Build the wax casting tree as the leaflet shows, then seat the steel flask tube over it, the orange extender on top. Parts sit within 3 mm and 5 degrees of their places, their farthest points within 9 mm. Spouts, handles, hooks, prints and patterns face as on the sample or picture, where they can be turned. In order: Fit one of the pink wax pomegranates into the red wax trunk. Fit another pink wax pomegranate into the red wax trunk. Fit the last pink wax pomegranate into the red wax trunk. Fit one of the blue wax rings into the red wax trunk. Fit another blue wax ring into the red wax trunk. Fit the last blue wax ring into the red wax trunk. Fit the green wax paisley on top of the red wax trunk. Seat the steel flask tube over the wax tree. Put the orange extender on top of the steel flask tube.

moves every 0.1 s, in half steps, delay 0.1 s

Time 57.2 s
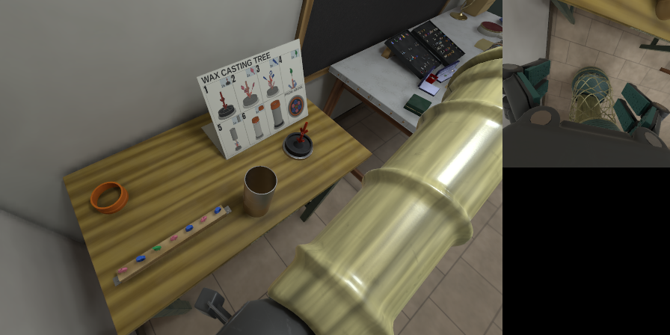C558 R507611240499600500581501559112e598532315

hold
B505500502
B516500509
B531500517
B543501524
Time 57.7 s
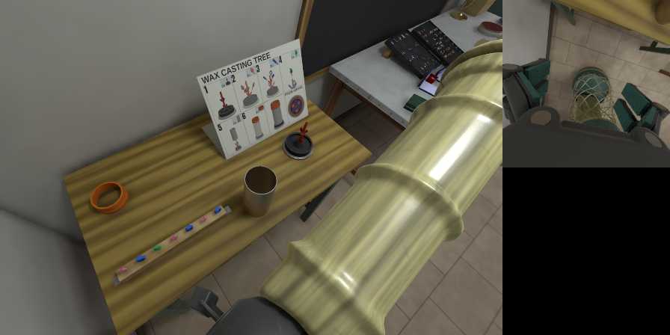C558 R503610241499600500580501561112e595531317

R494502503 B551501528
B554501528
B550501527
R501500499 B542501524
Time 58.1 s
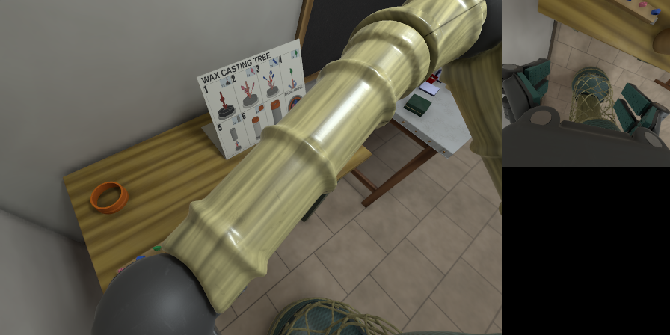C558 R481611250499600499574501568112e564532334

B530501516
B515500508
R506496498
hold
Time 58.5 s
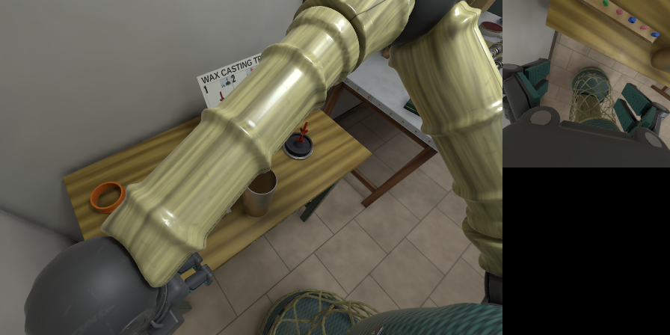C558 R474611251500600499572501570112e555532338

hold
hold
R490502516503502503460
R483500536508504506460
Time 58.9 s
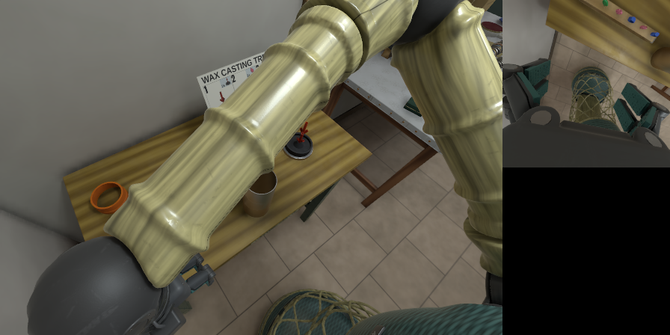C558 R474611252499600500572501570112e555532338

R469506562512504511460
R456514581516506515460
R453526589520508517460
R455538588520508517500
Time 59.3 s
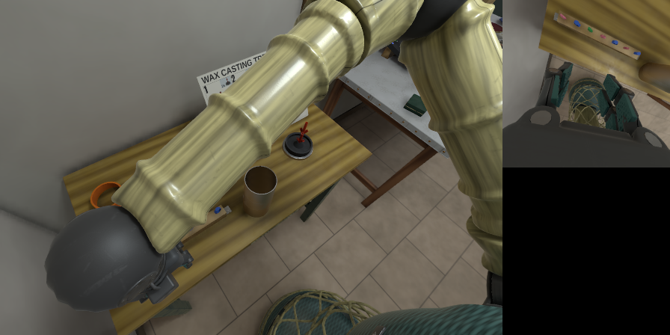C558 R465614269489599512575500566044e558530340

R456552584520508517500
R458562579523508517500
R463566570520508517500
R469562559518506514500
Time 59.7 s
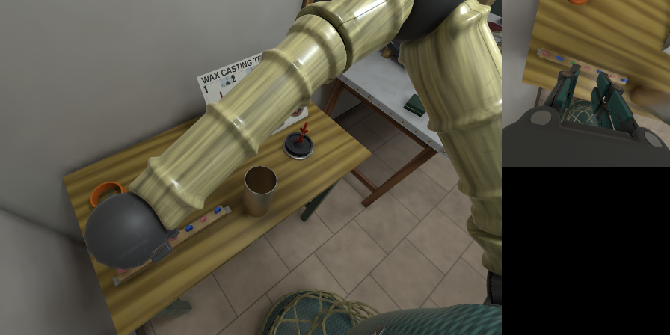C558 R456627286479594527579500561031e557532340

R480550541514504509500
R487538522508502506500
R494522508504500505500
hold
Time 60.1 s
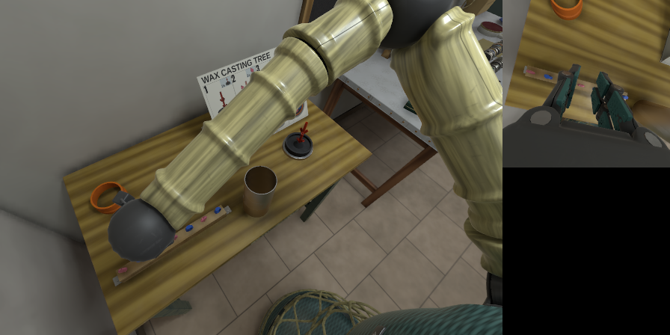C558 R453635293475591534580500560031e554535340

hold
hold
hold
hold
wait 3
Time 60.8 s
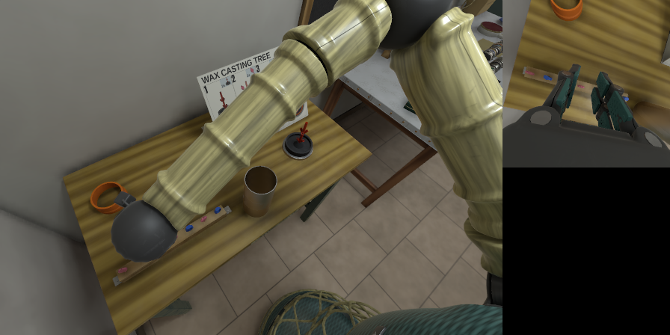C558 R453635293475591534580500560031e554535340

R499516498
R499534498500502500500
R500552500500504500500
R502560499
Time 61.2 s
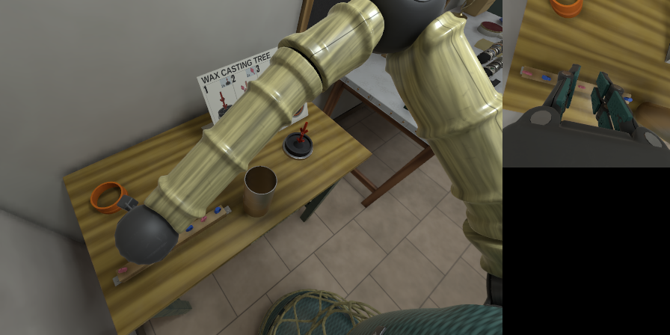C558 R453642293475591534581500558031e552538340

R502552499500502500500
R502538499500502500500
R501520502
R500506500
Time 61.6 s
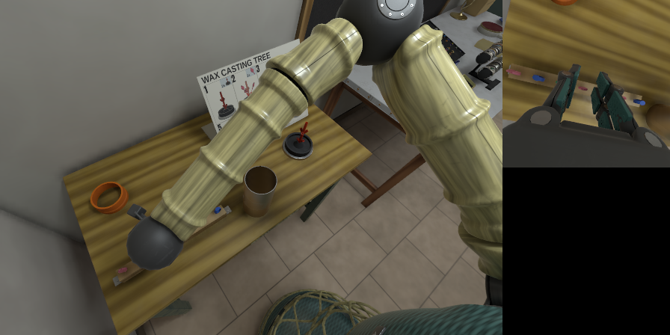C558 R453651293476591534582500558031e548542340

hold
hold
R500516500
R500532503497498500500
R498536504496496498500
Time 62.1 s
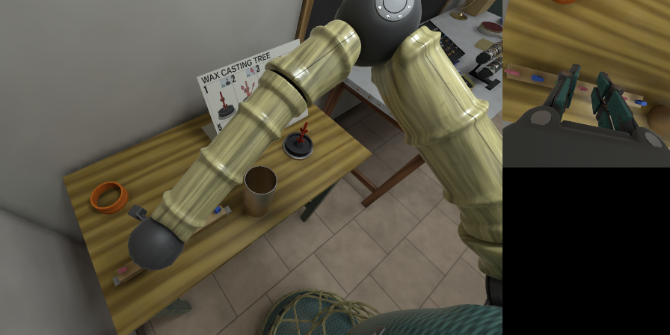C558 R453653293476591534582500558031e548544340

R500534503
R500530500
R502526499
R500516500
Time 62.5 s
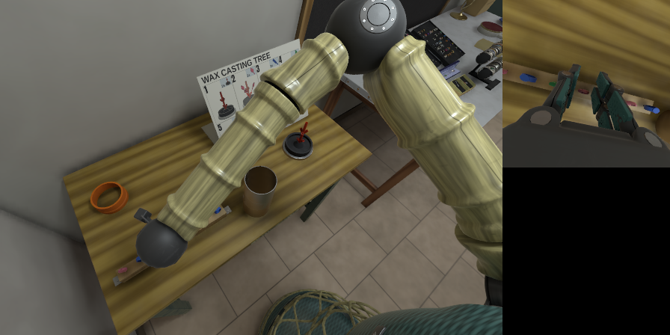C558 R453660293476591532581501559031e546547341

hold
hold
R502498499500500500484
hold
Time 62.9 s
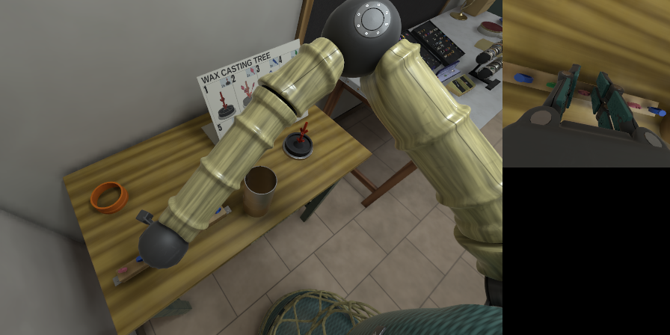C558 R453662293476592532581501559031e546548341

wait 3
R499500498500500500495
hold
hold
R500480500
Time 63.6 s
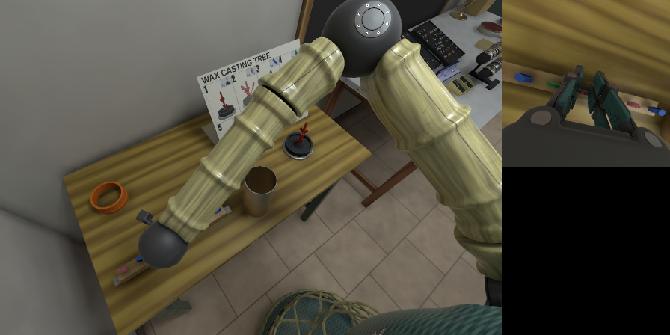C558 R453662293476592532581500559020e546548341

R501458502498500501500
R510438515497504500500
R523430533496508498500e552470526
R537434555492512497500
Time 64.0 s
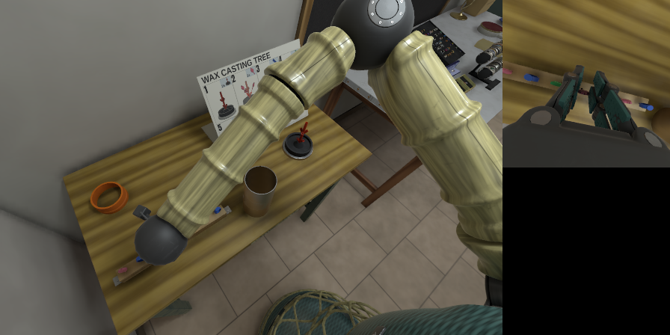C558 R454654294476592532581501558020e550544342

R549450571490516495500
R554460580490518495500
R556466582489520494500
R557470583489520494500
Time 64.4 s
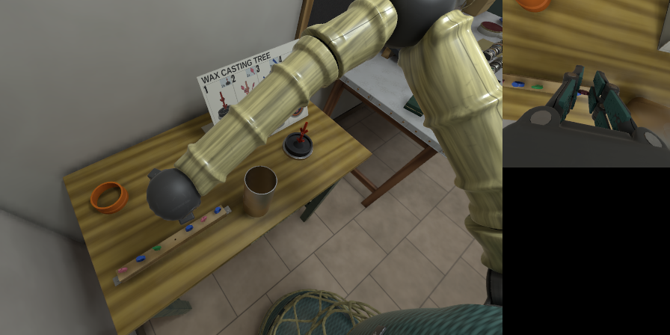C558 R465641311482595527588503547020e571539354

R558472585489520494500
R560472583489520494500
R558472582489520494500
R558474582489520494500e583514534
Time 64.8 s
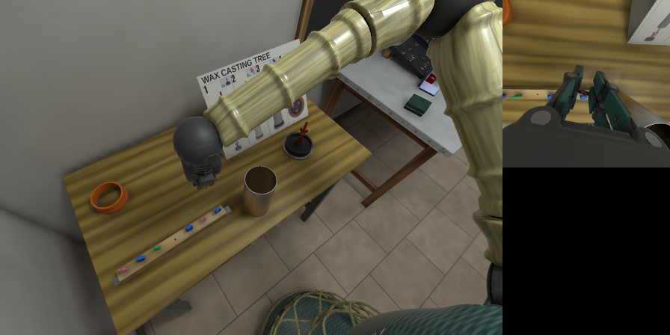C558 R478634329490597520594503533020e590539363

R561476582490520495500
R564478579489520496500
R567478577489520496500
R572482576489520496500
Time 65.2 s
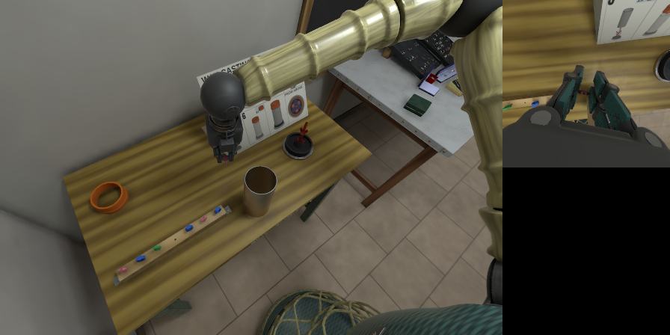C558 R492629347495599513598503518020e610543369

R575486573489520496500
R576488569487520498500
R578488565487518498500
R581492562487518498500
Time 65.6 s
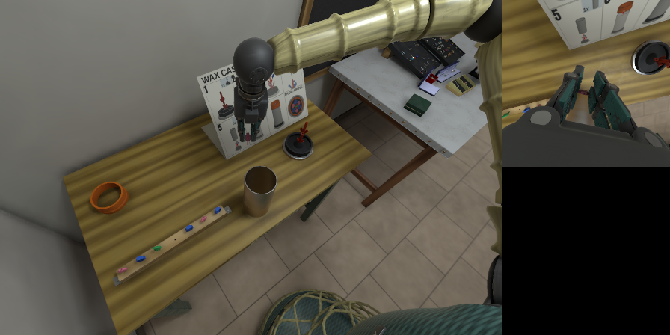C558 R506626361497600505600502505020e625546372

R584496562487520498500
R585496561489520499500
R587496557489520499500
R587498554489520499500
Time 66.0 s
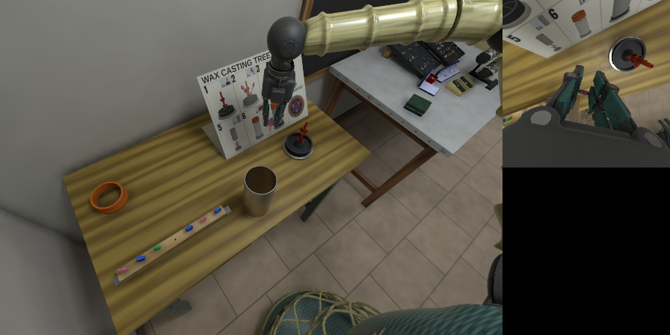C558 R527625377498600494599502488020e650554372

R586500555489520499500
R586502555487520501500
R586502555487518501500
R578506549490516501500
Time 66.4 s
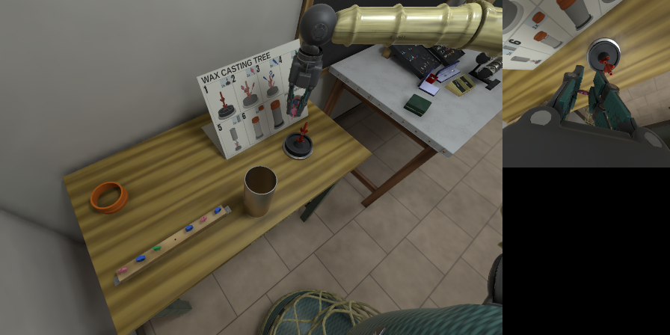C558 R544625387496599486597501475020e664560371

R565512541492514499500
R549524532493512498500
R537536521496510498500
R519542510e514528501
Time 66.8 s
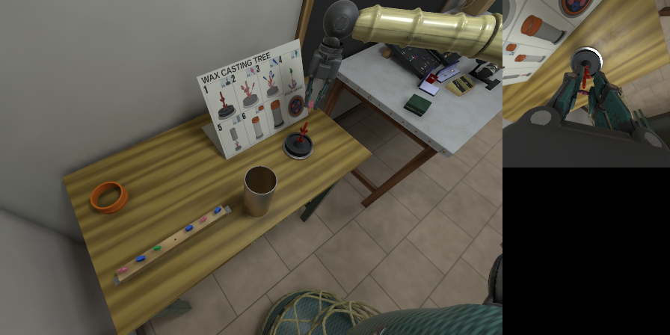C558 R559628397493598479593499464020e676567369

R506538500
R499522496500500500500
R497506497
hold
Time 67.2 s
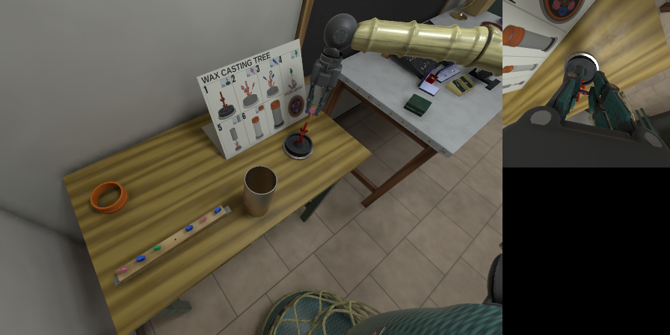C558 R562636398493597479593498462020e678571369

hold
R496512495498502501500
R493526492497502503500
R492538494498502504500
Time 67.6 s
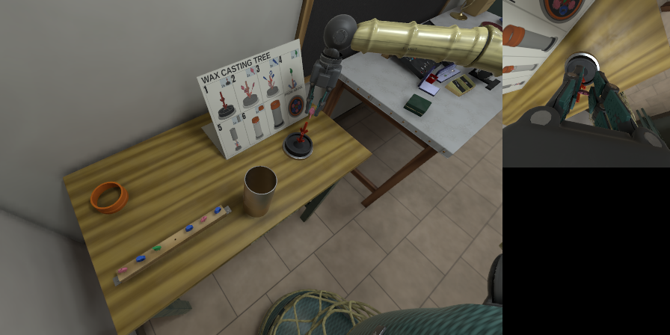C558 R561638398492597478592499461020e678572369

R493544495498502504500
R496548495497502503500
R497546497
R499538498
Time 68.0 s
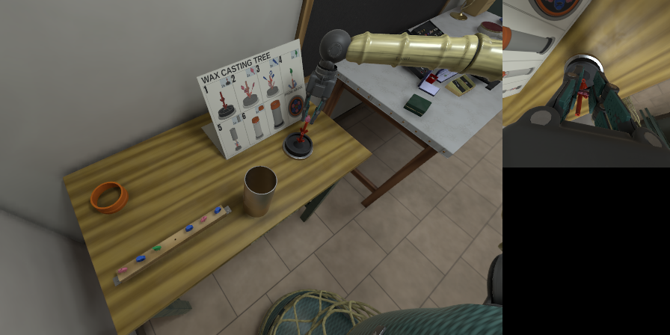C558 R560648397490597476592500460020e677575370

R500528497
R500514497
R499504498
hold
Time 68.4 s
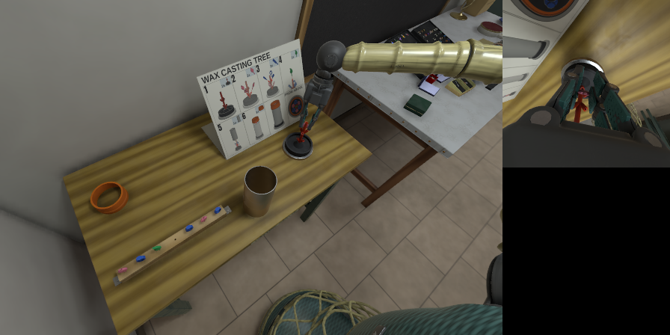C558 R560653397489597476592500460020e677576370

hold
R500504494500502503500
R499508490501504504500
R499510490501502504500
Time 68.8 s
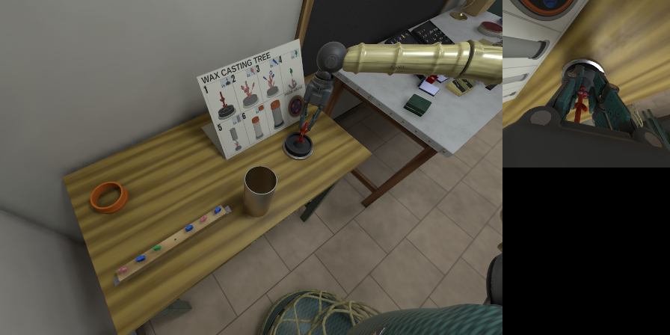C558 R560654396488596477591501459020e677576370

R498508491
R498508491
R496506493
hold
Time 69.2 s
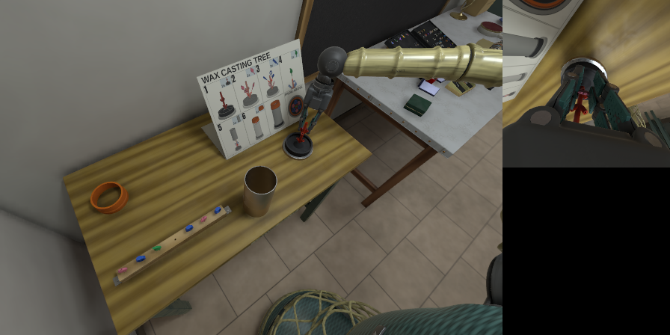C558 R559656395487596477591503459020e678577370

hold
hold
R498504494
R498508491
R496512490
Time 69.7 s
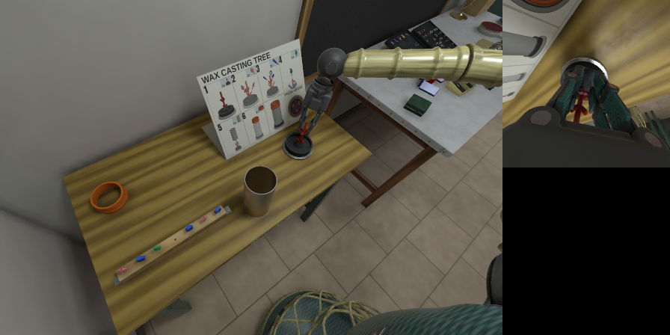C558 R559657394487596477591503459020e678577370

R496512490
hold
R496508493500500500510
R496504493
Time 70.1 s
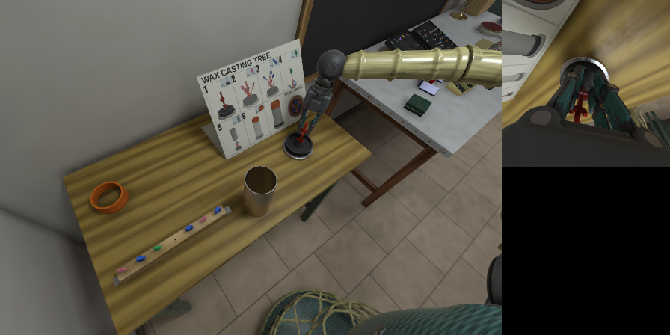C558 R559658393486596477591503459023e678577370

R498500494
hold
hold
hold
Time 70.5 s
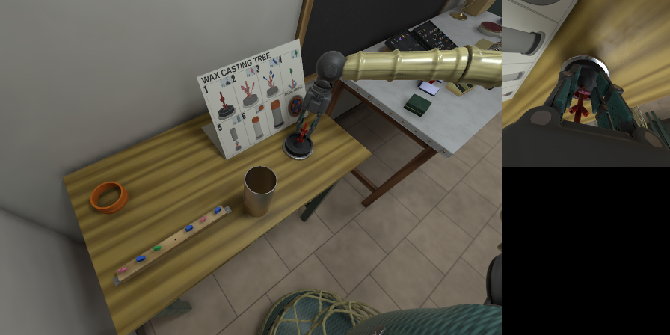C558 R559658393486596477591503459030e678577370

hold
hold
R499476498
R499452498
R499424498
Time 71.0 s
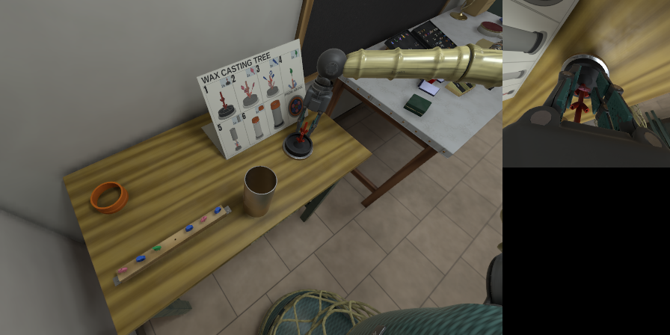C558 R559655393486596477591503459030e678577370

R497406497500502497500
R485396486502508496500
R473400473503516495500
R459416456506524492500
